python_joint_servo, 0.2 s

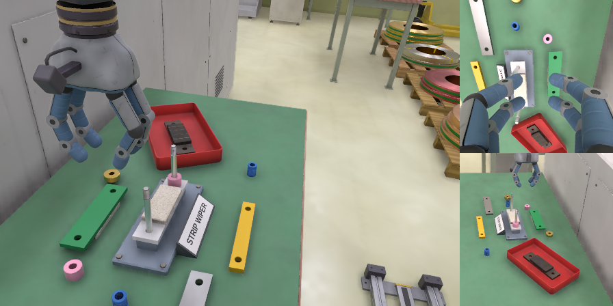R joints 20 22 105 0 53 -20, 796 -180 176, 1 0 -100, 100 -1 1, 35, tips 19 -26 147, 18 26 147, -18 25 147, -18 -25 147. Torso joints 340. Base. Camera 578 185 433, 12 -83 -54, -98 -19 6
arm.servo_j([0.352, 0.381, 1.828, 0.002, 0.923, -0.347])
arm.gripper.move(0.035)
arm.move_thumb(0.019, -0.026, 0.147)
arm.move_index(0.018, 0.026, 0.147)
arm.move_middle(-0.018, 0.025, 0.147)
arm.move_ring(-0.018, -0.025, 0.147)
torso.move(0.340)
base.move(0.000, 0.000, 0.000)

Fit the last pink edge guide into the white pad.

arm.servo_j([0.250, 0.402, 1.822, 0.012, 0.910, -0.252])
arm.move_thumb(0.019, -0.026, 0.146)
arm.move_index(0.018, 0.025, 0.147)
